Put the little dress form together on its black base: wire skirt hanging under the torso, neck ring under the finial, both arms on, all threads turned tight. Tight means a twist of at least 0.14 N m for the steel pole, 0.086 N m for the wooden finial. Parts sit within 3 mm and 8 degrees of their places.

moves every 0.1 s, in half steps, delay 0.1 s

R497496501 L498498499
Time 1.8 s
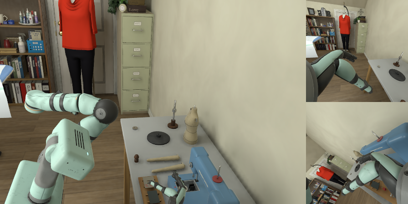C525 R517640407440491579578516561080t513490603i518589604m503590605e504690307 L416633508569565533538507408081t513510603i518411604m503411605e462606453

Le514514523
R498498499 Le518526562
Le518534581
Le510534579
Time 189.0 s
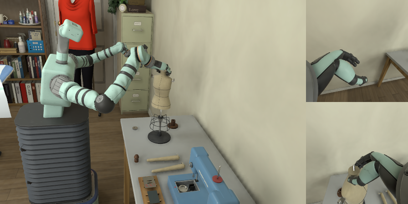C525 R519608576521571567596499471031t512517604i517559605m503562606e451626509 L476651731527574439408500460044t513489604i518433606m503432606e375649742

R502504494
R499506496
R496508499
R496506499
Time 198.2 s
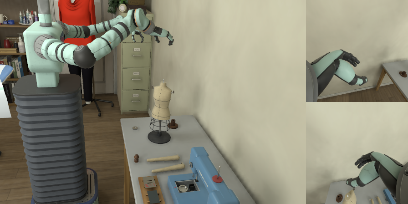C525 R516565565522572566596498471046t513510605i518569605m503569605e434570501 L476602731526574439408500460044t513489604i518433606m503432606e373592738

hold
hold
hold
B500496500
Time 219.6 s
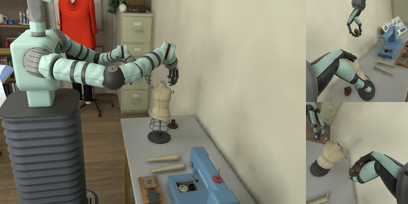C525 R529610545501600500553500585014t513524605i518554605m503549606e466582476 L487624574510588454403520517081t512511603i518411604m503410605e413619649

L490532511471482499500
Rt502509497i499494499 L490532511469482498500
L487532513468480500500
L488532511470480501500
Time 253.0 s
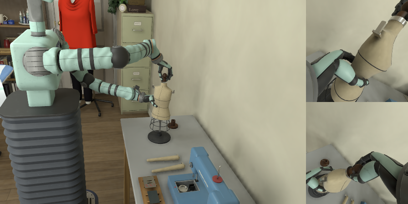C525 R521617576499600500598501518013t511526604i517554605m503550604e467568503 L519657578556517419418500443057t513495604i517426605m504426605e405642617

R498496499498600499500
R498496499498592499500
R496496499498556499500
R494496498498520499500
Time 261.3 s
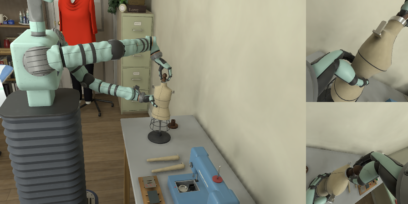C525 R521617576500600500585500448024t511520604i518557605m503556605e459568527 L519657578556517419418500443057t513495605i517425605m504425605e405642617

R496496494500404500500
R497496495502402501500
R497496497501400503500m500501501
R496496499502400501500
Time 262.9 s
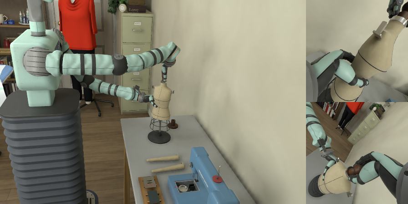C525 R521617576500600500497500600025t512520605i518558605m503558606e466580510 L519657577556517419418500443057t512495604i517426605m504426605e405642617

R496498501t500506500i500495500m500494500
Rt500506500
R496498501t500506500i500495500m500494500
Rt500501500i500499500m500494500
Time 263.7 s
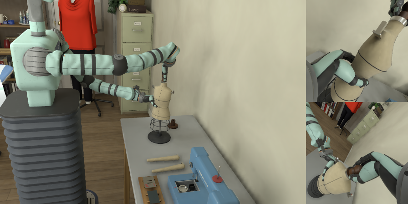C525 R521617577501600499510500600015t512525605i518554606m503551606e466581506 L519657578556517419418500443057t513495604i517426605m504426605e405642617

R495496496502592501500t501513497i499492498m500497499
R494496498502596501500t501514496i500491497m500496498
R496498501500596500500t502514496i500490497
R497498503500598500500m501495498
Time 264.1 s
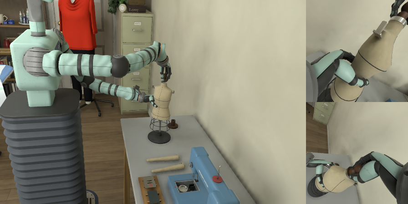C525 R521617576500600499566500575014t512525605i518554605m503551605e468576496 L519657577556517419418500443057t513495604i517426605m504426605e405642617

R497496501503600499500
R497496501501598498500
R498496499500598500500
R498496499500600500500e477482598
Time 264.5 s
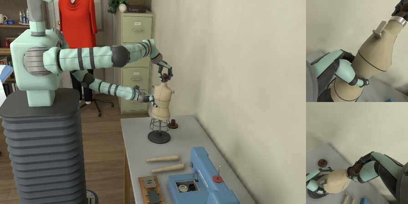C525 R521617576500600500599500511014t512525605i519553605m504551605e467568503 L519657577556517419418500443057t513495604i517426605m504426605e405642617

R498496499498600499500
R498496499498594499500
R496496499498562499500
R494496498t505516496i499493498m500496499
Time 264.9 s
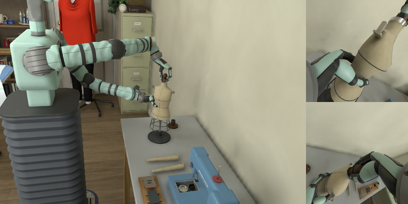C525 R522617576500600500582500442014t511525605i518552605m504551605e459568528 L519657578556517419418500443057t513495604i517426605m504426605e405641617

hold
hold
R497496497500500500500
hold
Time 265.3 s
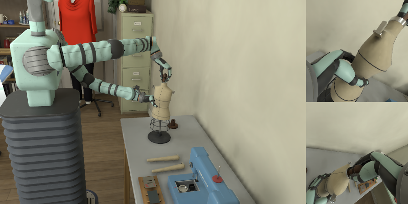C525 R521617576501600500581499441014t511525605i518553606m503551606e458568529 L519657577556517419418500443057t513495604i517426605m504426605e405642617

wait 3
Rt503511497i499494498m500497499
Rt501503500i500498500m500499500
Rt500499500i500501500m500501500
Rt500499500i500502500m500502500
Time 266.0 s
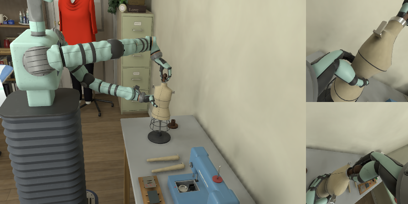C525 R522617576501600499581499441016t511523606i518553606m503551606e458568529 L519657577556517419418500443057t513495604i517426605m504426605e405642617

Rt501499500i500503500m500502500
R495498496499500502500t501499500i500503500m500503500
Rt501495499i500505500m500506500
Rt501496499i500503500
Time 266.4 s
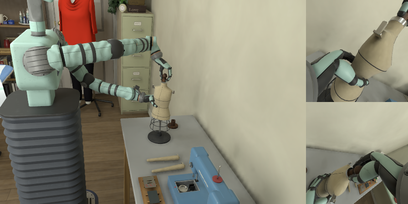C525 R522617576500600499581499441023t512521605i518557606m503555606e458568529 L519657577556517419418500443057t513495604i517426605m504426605e405642617

Rt501499499m500503499
hold
Rt500502500
hold
R496496499500492500500t500501500
R496496499500456500500
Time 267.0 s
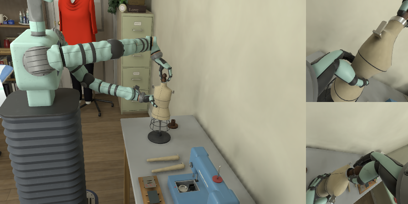C525 R522617576500600499581499441026t512520605i518559606m503558605e458568529 L519657577556517419418500443057t512495604i517426605m504426605e405642617

R495498496502420501500
R494498494502404501500
R496496494501400503500
R496496499501400503500
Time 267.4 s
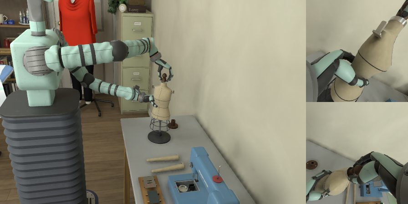C525 R521617576500600499600500496025t512520605i518559606m503558605e466567507 L519657577556517419418500443057t512495604i517426605m504426605e405642617

R496496501502400501500
R496496499502400501500
R497496497502402501500
R497498497502402501500
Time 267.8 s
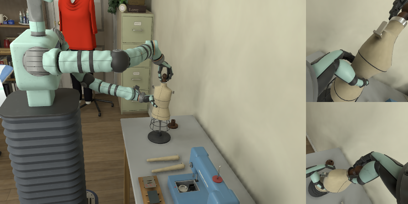C525 R521617576500600499581501558025t512520605i518559606m503558605e468573497 L519657577556517419418500443057t512495604i517426605m504426605e405642617

R499498497500402500500
R498498499500402500500
R497498501502410501500
R495498503503446499500
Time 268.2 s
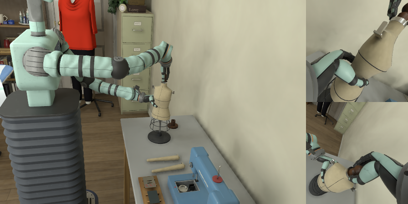C525 R521617576500600499513501599025t512520605i518559606m503558605e466580507 L519657577556517419418500443057t512495604i517426605m504426605e405642617

R491498501501482498500
hold
hold
hold
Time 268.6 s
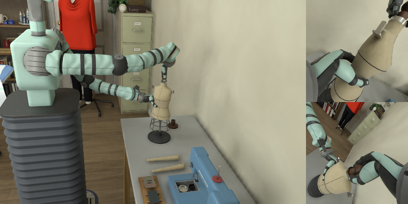C525 R521617576501600500497500600025t512520605i518559606m503558605e466580509 L519657577556517419418500443057t512495604i517426605m504426605e405642617

Rt500501500i500498500
R497498501t500505500i500494500m500496500 Lt503483499m499507500
R497498501499500502500i500494500
R496496501t500505500i500493499m500496500
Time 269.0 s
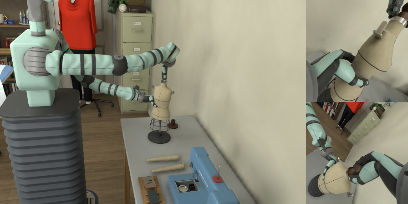C525 R521617576501600500497500600023t512522605i518556606m503558605e466580510 L519657577556517419418500443057t512495604i517426605m504426605e405642617

Rt500499500i500498499m500495500
hold
R497496497500508500500m500495500
R497496497500540500500m500495500
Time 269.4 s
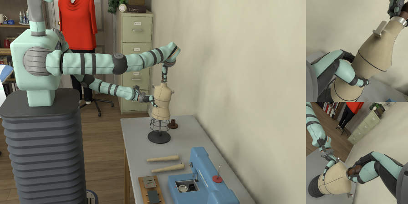C525 R521617577500600500498500600018t512522605i518553605m503552605e466579510 L519657577556517419418500443057t513495604i517426605m503426605e405642617

R497496497499574497500t501504499m501500500e514498418
R495496496501592498500t501509498i499496499m500500499
R494498498502596501500t501513497i499493498m500498498
R496496501502598501500t502513497i499492498m500497498
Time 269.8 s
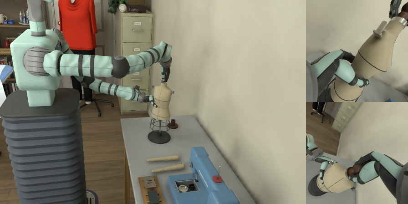C525 R521617576500600499543501590016t512523604i518553605m504551605e468578498 L519657577556517419418501443057t513495604i517426605m503426605e405642617

R497496503503598499500i500491498m500496499
R497496503501598498500i500491497
R497496501500598500500
R498496499500598500500
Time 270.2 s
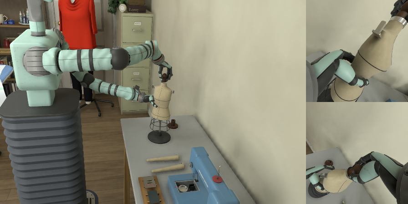C525 R521617576499600500593501538014t512525604i518553605m503549605e467569500 L519657577556517419418501443057t513495604i517426605m503426605e405642617

R497496497498600499500
R496496499498600499500
R496496499498594499500
R494496498498562499500
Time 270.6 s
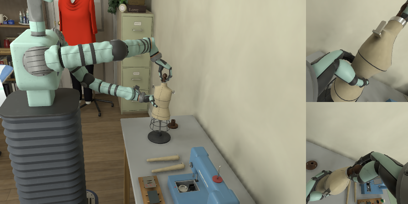C525 R521617576499600501594501465014t511524604i519552605m503549605e463566518 L519657577556517419418500443057t513495604i517426605m503425605e405642617

R494496498
hold
hold
Rt502507498i499496499m500499499
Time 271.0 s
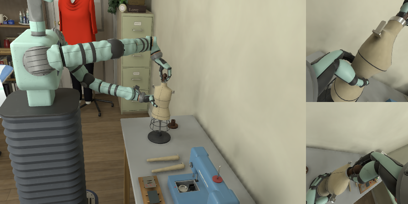C525 R521617576500600500581500441014t511524604i518552605m503549605e459568528 L519657578556517419418500443057t513495604i517426605m503425605e405642617

R496496499t500501500i500499500m500499500
Rt500499500i500501500m500501500
Rt500499500i500502500m500502500 Lt501483499m500507499
Rt501498500i500502500m500503500
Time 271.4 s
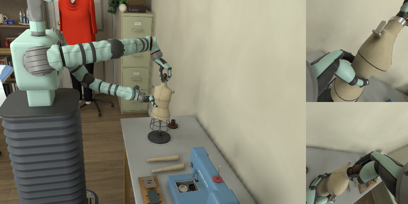C525 R521617576500600500581500441016t511522605i518553605m503549605e458568528 L519657578556517419418500443057t513495604i517426605m503426605e405642617

Rt501498500i500503500m500503500
Rt501497500m500504500
hold
Rt501500500i500501500m500505500
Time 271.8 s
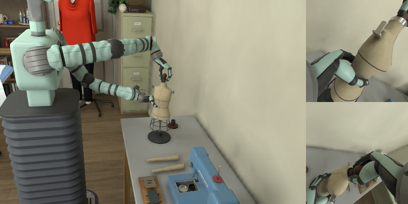C525 R521617576500600500581500441023t511519605i518556605m503554605e458568529 L519657577556517419418500443057t512495604i517426605m503426605e405642617

Ri500501500
hold
Rt501501500i499501500
R497496497500482500500
R496496499500444500500m501500500e528480433
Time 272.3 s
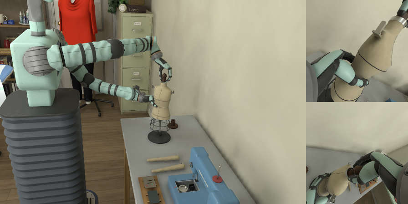C525 R521617576499600500581501441025t512520605i518557605m503558605e458568529 L519657577556517419418500443057t512495604i517426605m503426605e405642617

R495498496500414500500
R496498494502402501500
R495496496502400501500
R497496497502402501500
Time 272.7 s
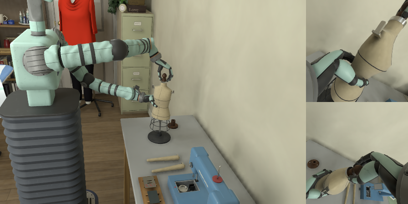C525 R521617576500600499600500493025t513520605i517558605m504558605e465565510 L519657578556517419418500443057t512495604i517426605m503426605e405641617

R496496499502402501500
R498496499502400501500
R498496499502400501500
R498496499502402501500
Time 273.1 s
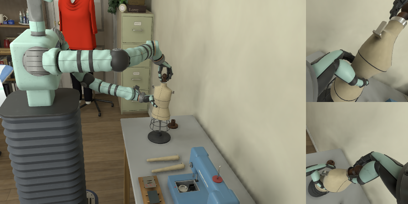C525 R521617576500600499578501562025t513520605i517558605m504558605e468572496 L519657577556517419418500443057t512495604i517426605m503426605e405641617

R498498499502404501500
R498498499502406501500
R496498499502420501500
R493498502502456501500
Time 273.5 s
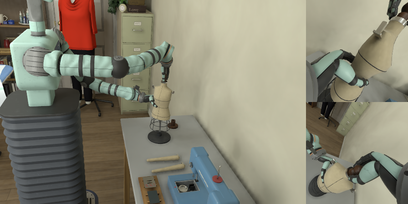C525 R521617576500600499517501599025t513520605i517558605m504558605e467579503 L519657577556517419418500443057t512495604i517426605m503426605e405641617

R493498502
hold
R496496494499500497500
hold
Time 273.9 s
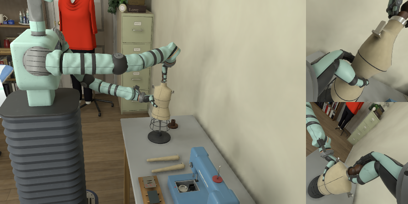C525 R521617577499600500497499600025t513520605i517558605m504558605e466579510 L519657578556517419418500443057t512495604i517426605m503426605e405641617

hold
R496498501t500505500i500496500m500496500
R495498503t500506500m500495500
Rt500506500i500496500
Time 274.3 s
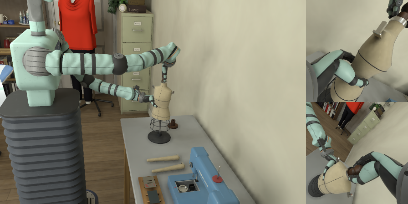C525 R521617576500600500497500600023t513521605i517557605m504557605e466579510 L519657577556517419418500443057t512495604i517426605m503426605e405641617

Rt500501500i500499500m500495500
Ri501500500m500495500
R496496499500508500500t500502499i500499500m499500500
R498496499500540500500t501509498i500496499m500500499
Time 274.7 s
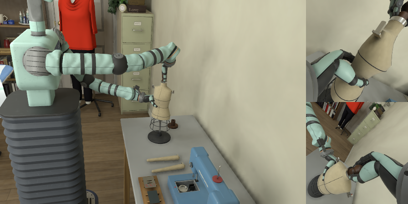C525 R521617577500600500497500600018t513523605i518555605m504552606e466579510 L519657577556517419418500443057t512495604i517426605m503426605e405641617

R497496497500574500500t501511498i500495499m500500499e514492423
R495496496500592500500t501510497i500494498m500498499
R494496498502596501500t501510497i499493498
R496496501502598501500t502511497i499492498m500497499
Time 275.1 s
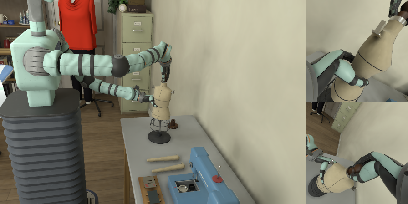C525 R521617576500600499551501586015t512526604i518555605m503552605e468574496 L519657577556517419418500443057t512495604i517426605m503426605e405642617

R497496503502596501500t502512497i499492498
R497496501501580498500t503513496i499491497
R498496499501560498500
R498496499500552500500
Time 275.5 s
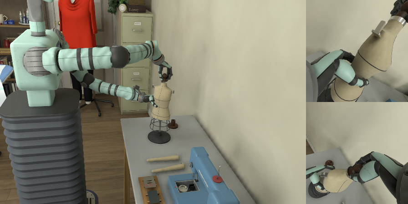C525 R521617576500600500590500543014t512526604i518554605m503551605e467567499 L519657578556517419418500443057t512495604i517426605m503426605e405642617

R498496499500550500500
R498496499500550500500
R497496501500550500500
R497496501498550499500
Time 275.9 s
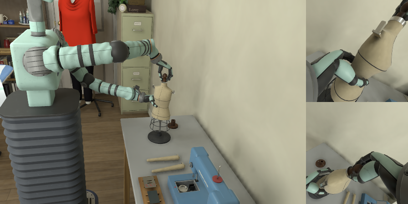C525 R521617576500600501600500506014t512526604i517554605m503551605e466564507 L519657577556517419418500443057t512495604i517426605m503426605e405642617

R496496499497550501500
R496496499499550502500
R498496499500550500500
R496496499500550500500
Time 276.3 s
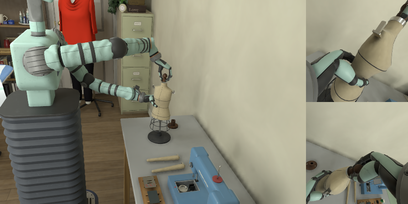C525 R521617576500600500595500469014t512525604i517554605m503551605e463564517 L519657577556517419418500443057t513495604i517426605m503426605e405642617

R496496499500546500500
R496496499500530500500
hold
hold
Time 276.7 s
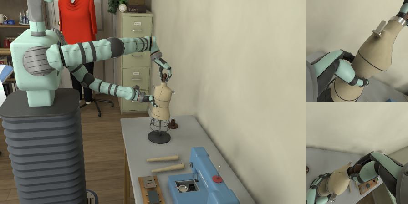C525 R521617577501600501581500442014t511525604i517554605m503551605e459566528 L519657578556517419418500443057t513495604i517426605m503426605e405642617

hold
R497496497500500500500
hold
hold
